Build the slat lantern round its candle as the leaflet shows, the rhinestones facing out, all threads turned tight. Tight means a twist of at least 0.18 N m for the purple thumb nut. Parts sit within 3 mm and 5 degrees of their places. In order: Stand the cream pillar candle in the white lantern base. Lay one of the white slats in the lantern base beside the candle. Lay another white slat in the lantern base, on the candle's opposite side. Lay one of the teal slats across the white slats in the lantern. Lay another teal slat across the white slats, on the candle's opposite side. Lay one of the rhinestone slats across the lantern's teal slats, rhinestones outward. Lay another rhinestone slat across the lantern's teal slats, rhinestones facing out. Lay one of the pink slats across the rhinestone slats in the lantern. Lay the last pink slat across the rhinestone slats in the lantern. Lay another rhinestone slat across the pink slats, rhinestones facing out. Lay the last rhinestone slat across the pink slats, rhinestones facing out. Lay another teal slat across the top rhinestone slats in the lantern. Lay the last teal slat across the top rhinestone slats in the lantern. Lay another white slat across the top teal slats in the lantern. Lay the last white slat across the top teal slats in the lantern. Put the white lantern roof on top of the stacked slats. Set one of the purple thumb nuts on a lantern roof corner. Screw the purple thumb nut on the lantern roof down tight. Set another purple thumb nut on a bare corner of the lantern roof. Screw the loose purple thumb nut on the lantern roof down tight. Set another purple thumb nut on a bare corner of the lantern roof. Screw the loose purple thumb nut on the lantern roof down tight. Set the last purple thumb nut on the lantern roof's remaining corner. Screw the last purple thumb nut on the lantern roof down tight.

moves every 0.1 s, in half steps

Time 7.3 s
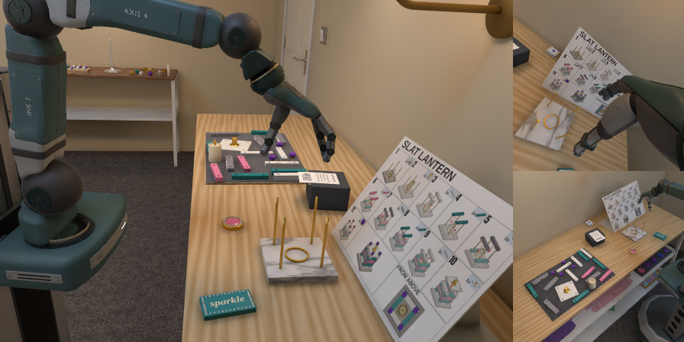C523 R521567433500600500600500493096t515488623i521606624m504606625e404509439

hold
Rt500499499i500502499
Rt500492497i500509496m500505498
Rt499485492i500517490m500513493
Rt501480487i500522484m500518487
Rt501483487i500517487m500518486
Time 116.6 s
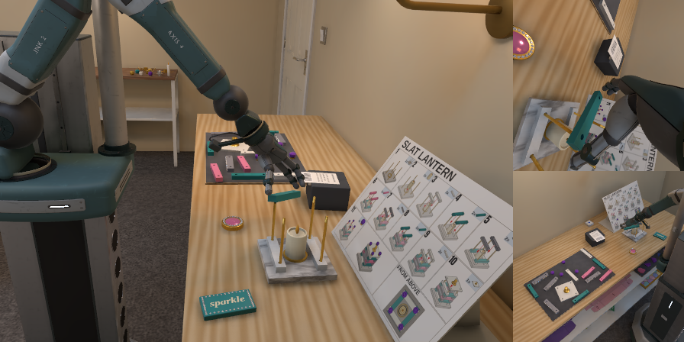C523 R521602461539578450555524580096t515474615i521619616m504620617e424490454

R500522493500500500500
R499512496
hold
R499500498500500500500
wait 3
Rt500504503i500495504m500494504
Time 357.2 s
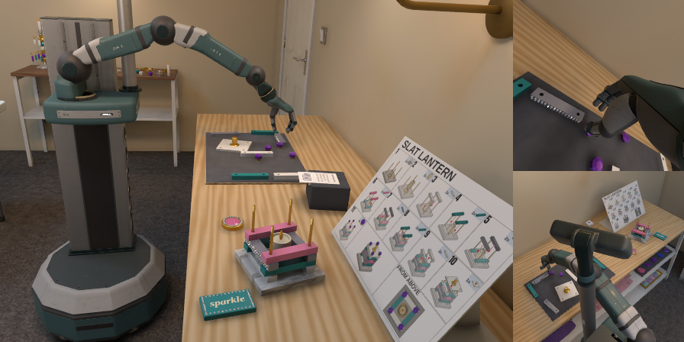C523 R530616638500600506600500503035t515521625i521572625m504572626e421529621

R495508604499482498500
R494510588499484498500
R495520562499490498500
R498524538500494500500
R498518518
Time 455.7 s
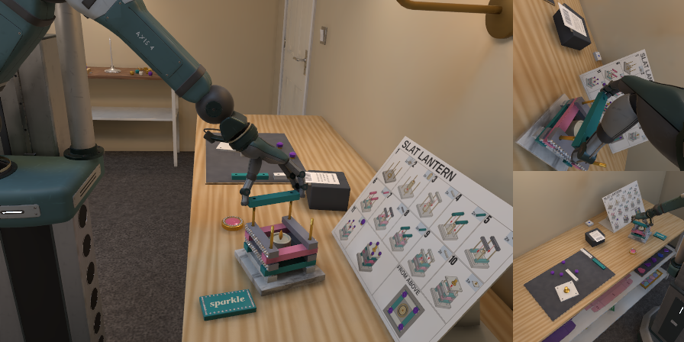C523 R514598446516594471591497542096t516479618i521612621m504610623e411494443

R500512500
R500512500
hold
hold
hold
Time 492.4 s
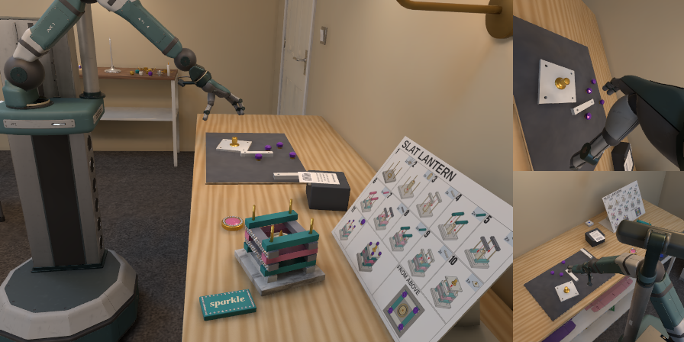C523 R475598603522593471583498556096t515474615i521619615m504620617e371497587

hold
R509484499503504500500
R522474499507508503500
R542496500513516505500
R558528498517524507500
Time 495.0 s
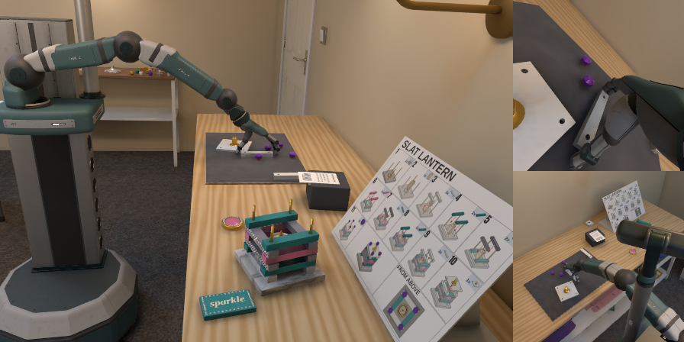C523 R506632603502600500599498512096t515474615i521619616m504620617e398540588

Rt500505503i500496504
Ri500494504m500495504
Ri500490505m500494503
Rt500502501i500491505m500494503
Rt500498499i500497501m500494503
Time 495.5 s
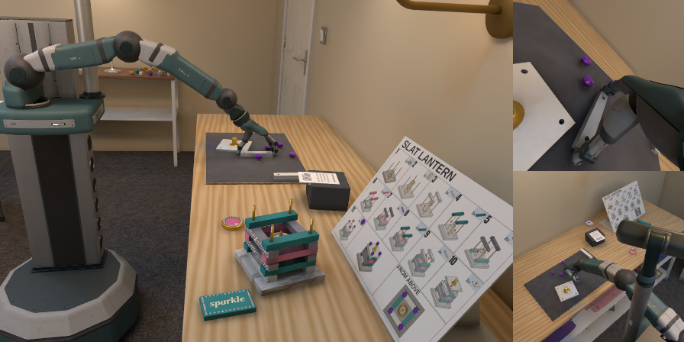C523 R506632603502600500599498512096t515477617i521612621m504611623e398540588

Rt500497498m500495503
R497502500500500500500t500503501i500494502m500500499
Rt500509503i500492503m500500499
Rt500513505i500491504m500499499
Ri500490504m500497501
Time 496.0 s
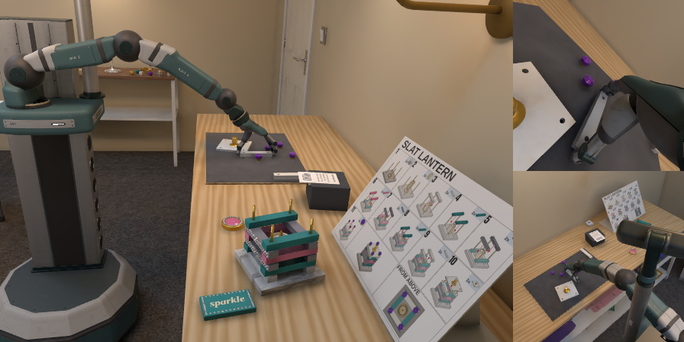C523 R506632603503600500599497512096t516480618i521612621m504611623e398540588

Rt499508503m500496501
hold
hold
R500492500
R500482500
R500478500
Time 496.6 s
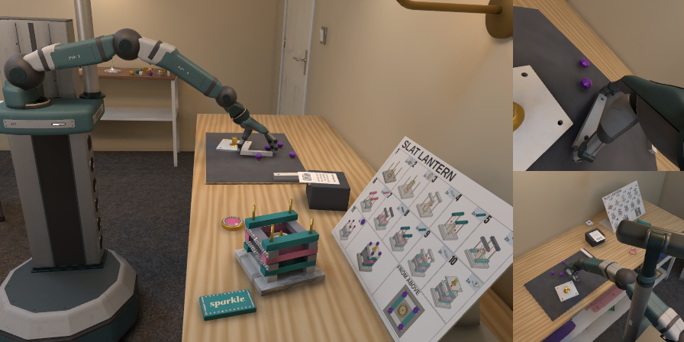C523 R506629603503600500599497512096t515482619i522609623m504611623e398538588

R500480500
R500488500t500507502i500492503m500496502
Rt500507502i500494502m500495502
Rt500506502i500495502
Rt500496500i500499499m500494500
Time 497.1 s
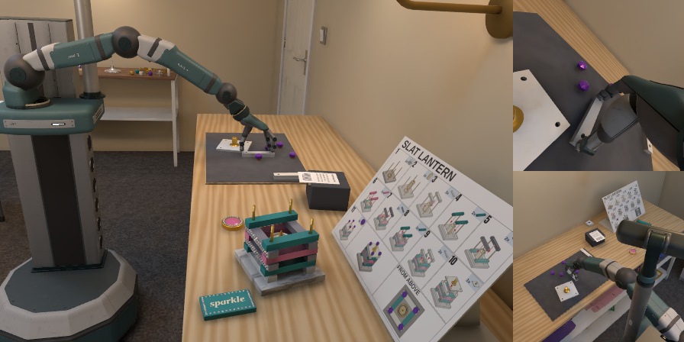C523 R506627603503600500599497512092t515492623i521596627m504603625e397537588

Rt501496501m500495500
Ri500501498m500495500
Rt500502501i500498499m500494500
Rt500504501i500496500m500495500
Ri500494500m500495500
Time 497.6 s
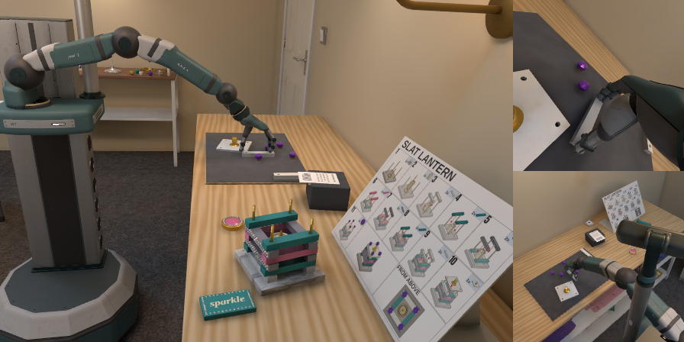C523 R506627603502600500599498512089t515490624i521594625m504594625e397537588

Rt500509501i500494500m500495500
Ri500495500m500495500
Rt500507500i500495500m500495500
Rt500505500i500494500m500495500
Rt500505500i500495500m500495500
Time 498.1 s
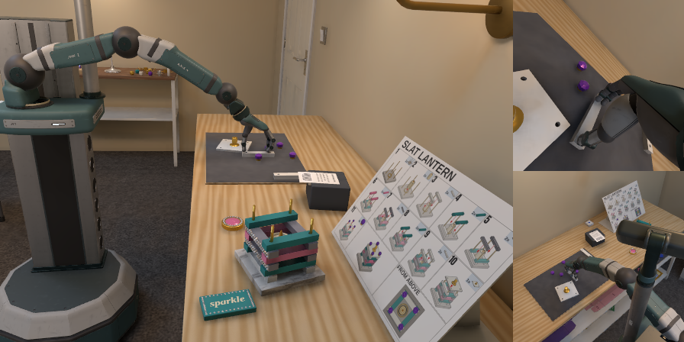C523 R506627603502600500599498512070t515500624i521585625m505587625e397537588

Rt500506500i500495500m500495500
Rt500505500i500495500m500495500
Rt500505500i500495500m500495500
Rt500505500i500495500m500495500
Rt500505500i500495500m500495500
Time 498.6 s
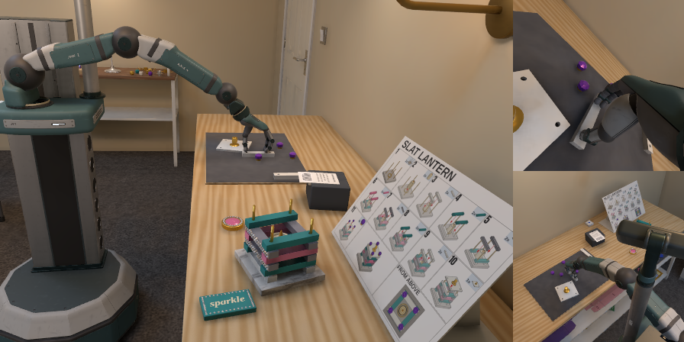C523 R506627603502600500599498512055t515508624i521577625m505579625e397537588

Rt500505500i500495500m500495500
Rt500505500i500495500m500495500
Rt500505500i500495500m500495500
Rt500505500i500495500m499495500
Rt500505500i500495500m499495500
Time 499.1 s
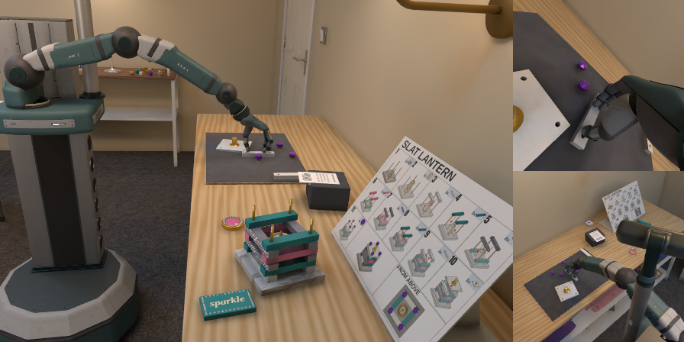C523 R506627603502600500599498512040t515515624i521569625m504571625e397537588

Rt500505500i500495500m500495500
Rt500505500i500495500m500495500
Rt500505500i500495500m500495500
Rt500505500i500495500m500495500
Rt500505500i500495500m500495500
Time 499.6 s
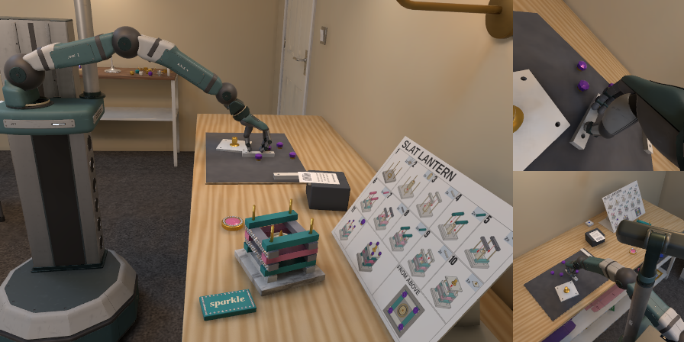C523 R506627603502600500599498512025t515523624i521562625m504564625e397537588

Rt500505500i500495500m500495500
Rt500505500i500495500m500495500
Rt500505500i500495500m500495500
Rt500505500i500495500m500495500
Rt500505500i500494500m500495500
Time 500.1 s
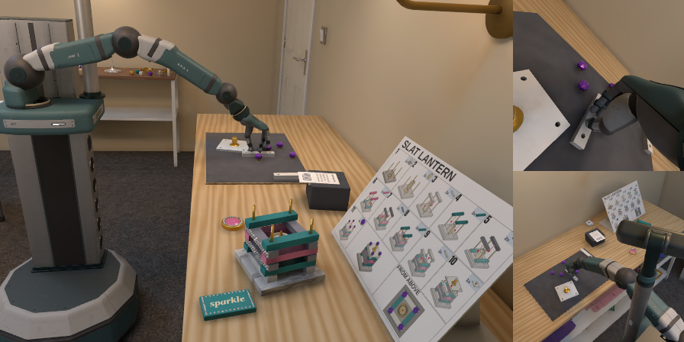C523 R506627603502600500599498512010t516530624i521554626m504556625e397537588

Rt500505500m500495500
Rt500505500m500495500
Rt499503500i500501500m500501500
R504494499t499489500i500515499m500517500
R509486499503502500500t500476500i500532501m500529500
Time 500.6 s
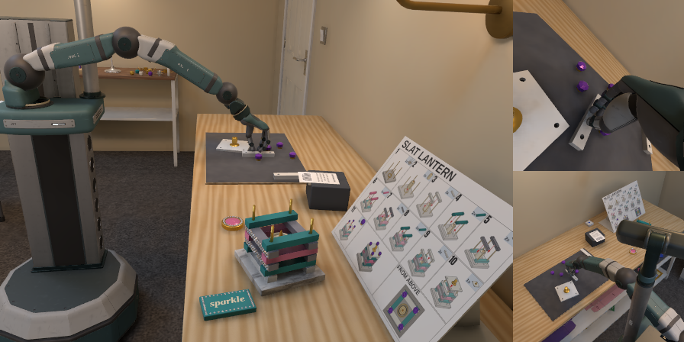C523 R507626603502600500599498511016t515529625i521558626m504561626e397537588

R509486499t500466500i500538500m500538500
Rt501466499i500538499m500540499
R500498500500500500500t500466493i500538490m500536493
Rt500474491i500525491
Rt499483492i500516492m500515493
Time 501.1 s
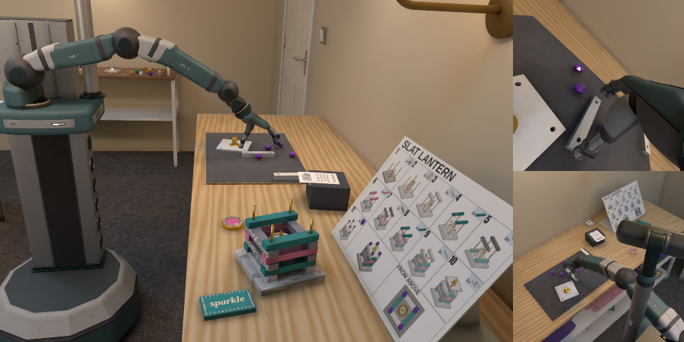C523 R508625603502600501599498510096t515480619i521614619m504614620e398537588

Rt499491495i500507496m500508496
Rt500496498
hold
Rt500499499
Rt500500499
hold
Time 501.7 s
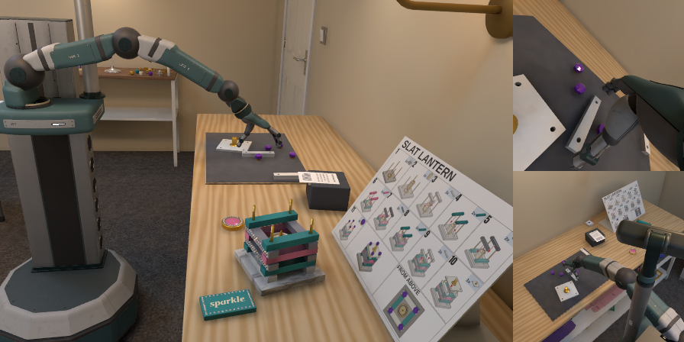C523 R508625603502600501599498510096t515474615i521619616m504620617e398537588

hold
R500518500
R500534500
R499536498
R499528498
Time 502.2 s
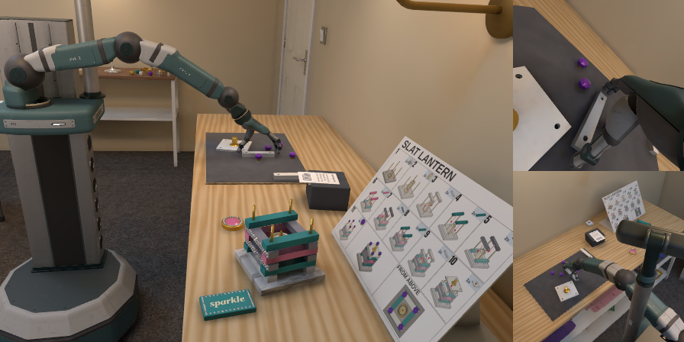C523 R508631603502600501599498510096t515475615i521619616m504620617e399541588

R500516500
R498506501
hold
hold
Rt500502502i500495504m500495504
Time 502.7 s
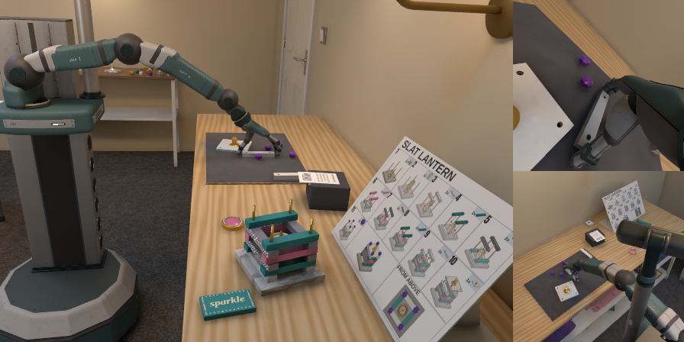C523 R507632603502600501599498510096t515475615i521619616m504620617e399542588

Rt500504503
Rt500504503i500493504m500494504
Rt500503502i500492505m500494504
Ri500497501m500494503
Rt500498498m500494503
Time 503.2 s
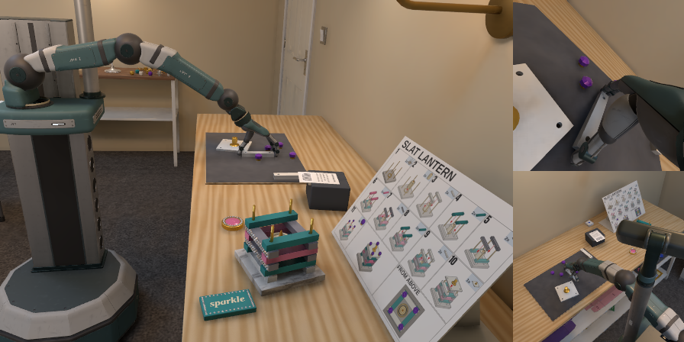C523 R508632603503600501599497510096t515477618i521613621m504612623e399542588

Rm500493502
hold
Rm500493501
Rt500502501m500498500
Rt500506503i500497501m500497500
Rt500510504i500494502m500495501
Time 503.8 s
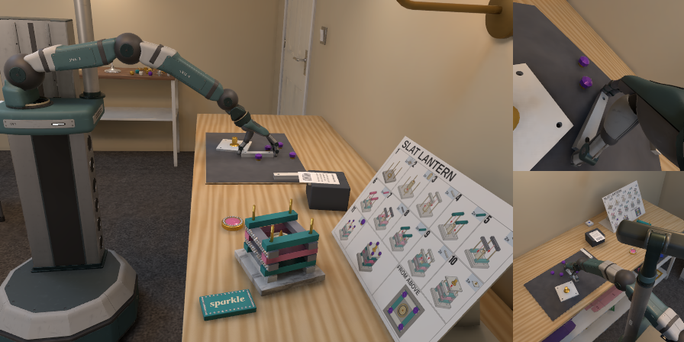C523 R507632603503600501599497510096t515478617i521611621m504610623e399541588

R500502500
Ri500493503m500493502
Rm500492502
hold
Rt498505502
R500502500
R500494500
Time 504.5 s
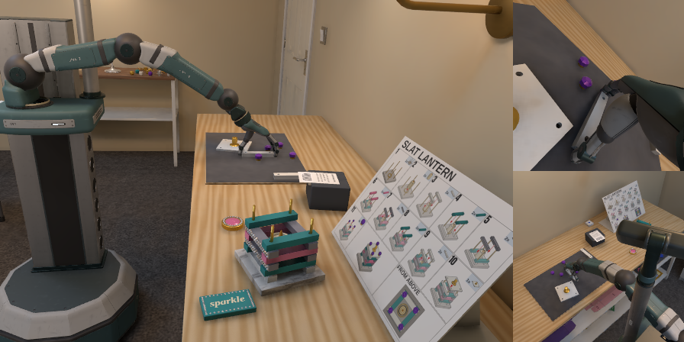C523 R508632603503600501599497510096t516479618i521611621m504610624e399542588

R500484500
R500476500
R499476498
R500484500
R500494500
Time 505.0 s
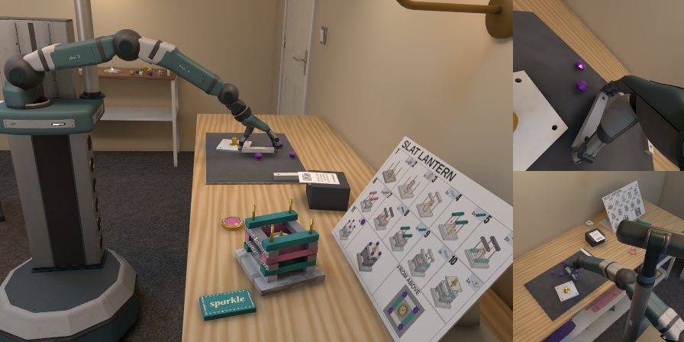C523 R508627603502600501599498510096t515479618i521611621m504610624e398539587

hold
hold
R500480497500502500500t498505501m501492501
R501462487502504499500
R502464454503510500500
R505478420504518499500
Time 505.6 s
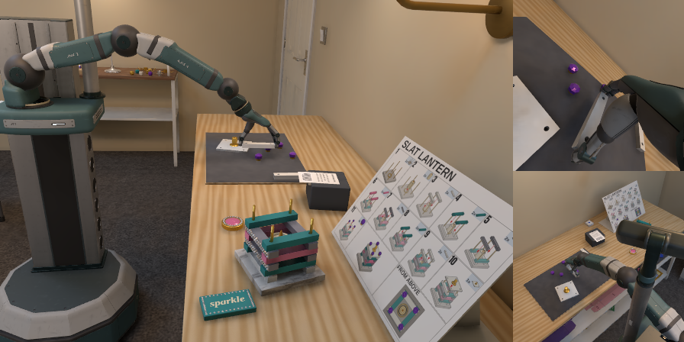C523 R508622599502600502600497507096t515479618i522611621m504610624e397535586

R507492399507524500500
R506500391509526499500
R500506387508528497500
R498508386508526497500
R493506387508526497500
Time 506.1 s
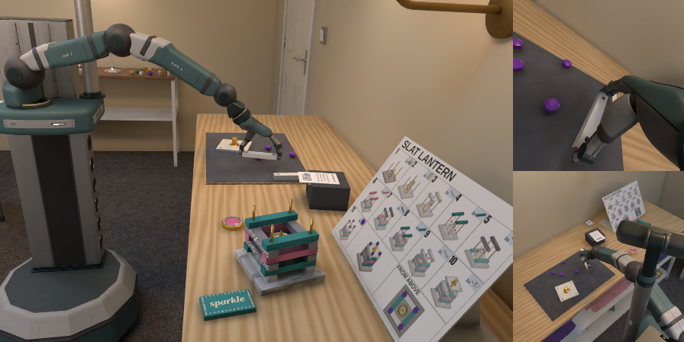C523 R509622571505600508598496482096t515479618i522611621m504610624e397534573

R490506387508526497500
R488506386508526497500
R483506387508526497500
R479506387507526495500
R476506390507526495500
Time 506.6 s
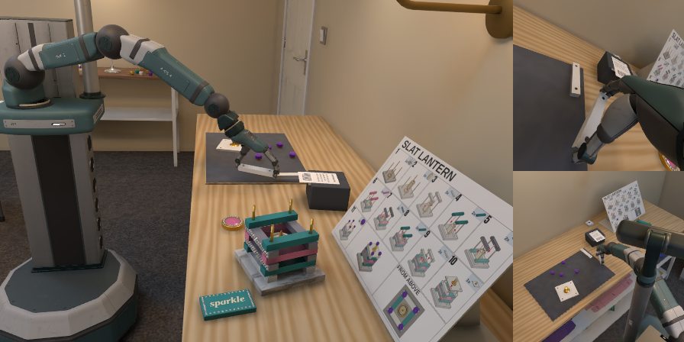C523 R505624541511598513591495458096t515479618i522611621m504610624e395534561

R473506389507526495500
R468508390507526495500
R466510394507524495500
R466512401505524497500
R471518418505520497500
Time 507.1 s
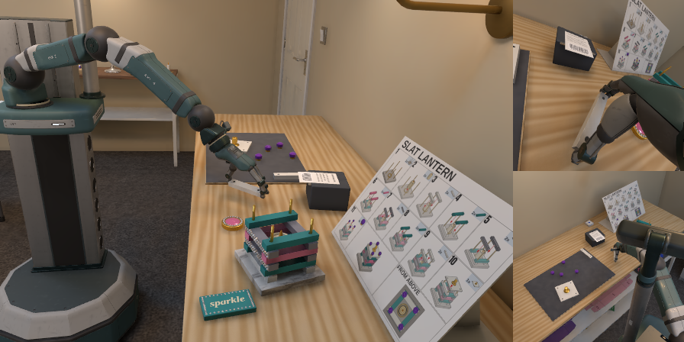C523 R498626513519597516578495438096t515479618i522611621m504610624e391535549

R478526437503516498500t499504501m500491502
R486532463502508499500
R492532486
R499520498
hold
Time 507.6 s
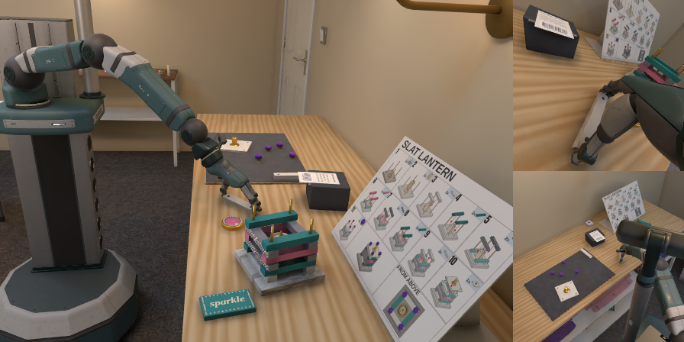C523 R495633505521596516573496432096t515479618i522610622m504609624e391539544

hold
Rt500504502i499495502m500494501
Rt499501501i500498501m500498501
Rt499499499i500501499m500501499
Rt500497498i500503498m500503498
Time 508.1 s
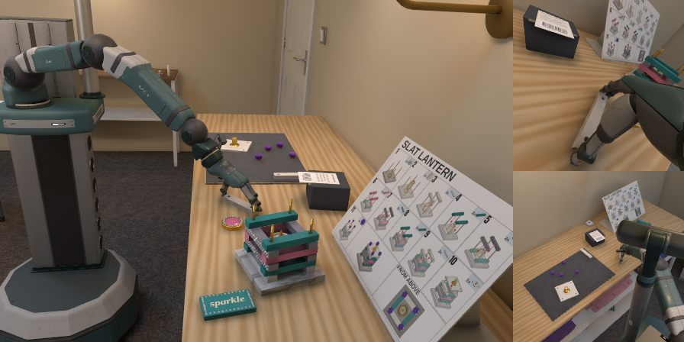C523 R495633505521596516573496432096t516477618i522611621m504610624e391539544

Rt501495497i500505497m500505497
Rt501492494i500509493m500509493
Rt499497497i500507495m500510493
Rt499501500m500506495
hold
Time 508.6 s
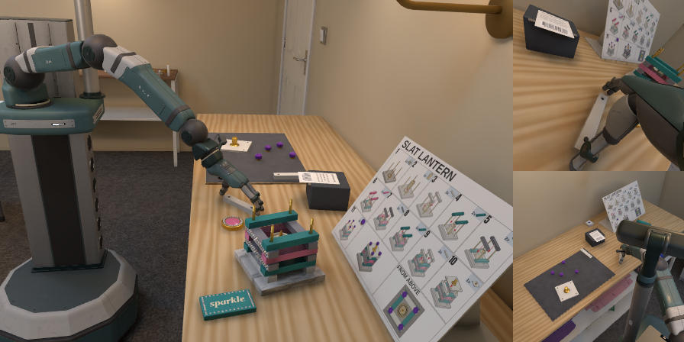C523 R495633505521596516573496432096t516471613i522620615m504621616e391540544

hold
R496476501t500504503i500489507m500488508
R488454504t500512507
R468442513i500488507m500488507
R447442523t500509505i499489505m500488503
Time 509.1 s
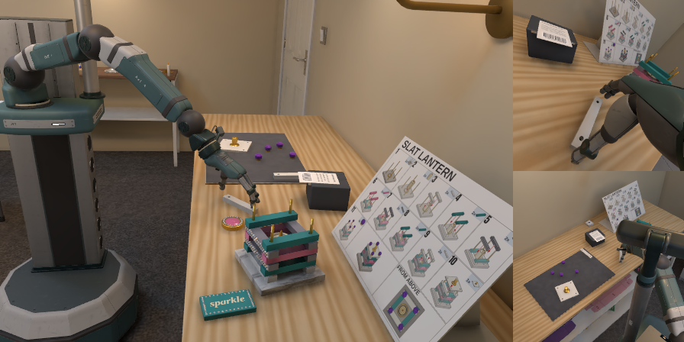C523 R492625506521596516573495432096t515482620i522610622m504609624e389531546

R428442529i500490504m500488502
R418442534t500505502i500491502m500490501
R420446535t500512502i500488500m500487500
R424452532501500502500t500511502i500488500m500488500
R434458528t500507501i500488500m500488500
